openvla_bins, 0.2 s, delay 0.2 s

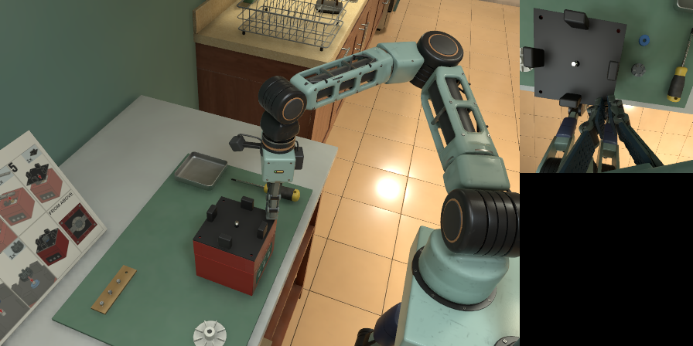R 27 79 947, -5 75 66, -5 -67 74, 8. Base. Camera 855, 5 -74 -67

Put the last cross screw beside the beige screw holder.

128 127 127 128 127 127 0 128 128 128
